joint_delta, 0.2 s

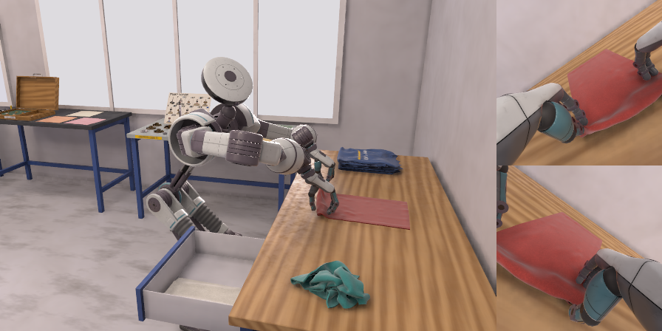R joints 139 40 -116 127 52 -66 90, 647 -48 833, -4 0 -100, 99 15 -4, 48, tips 21 23 153, 30 92 155, 6 92 155. L joints 89 55 -56 139 43 -100 76, 597 180 871, 0 0 -100, -99 -15 0, 0, tips 21 -55 152, 36 -68 155, 7 -59 152. Torso joints 321. Base. Camera 1018 -1728 1587, -38 87 -31, 92 40 0

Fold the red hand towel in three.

R501504501510492493506501t500499500i500500500m500500500 Lt505470485i493522490m500507496 B500500500
